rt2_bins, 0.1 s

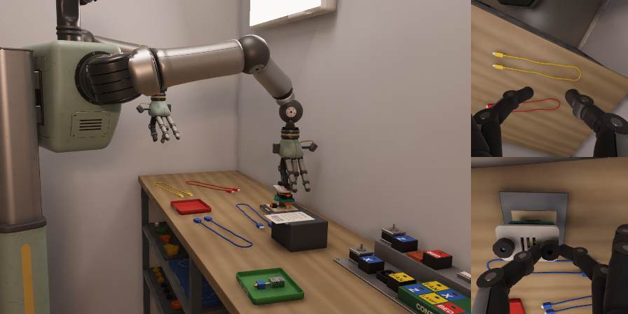R 661 -249 109, 0 0 -100, -32 -95 0, 19, tips 0 -19 145, 23 86 142, 0 18 146, -23 87 141. L 502 305 210, 0 -1 -100, 0 100 -1, 39, tips 0 29 145, 23 -102 129, 0 -28 146, -23 -103 129. Base. Camera -394 -1235 431, 63 76 -16, 77 -64 2

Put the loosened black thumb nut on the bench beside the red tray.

0 128 128 129 129 128 171 247 128 128 128 128 128 128 128 128 128 128 128 128 128 128 128 128 128 128 174 128 128 128 128 128 128 128 128 128 128 128 128 128 128 128
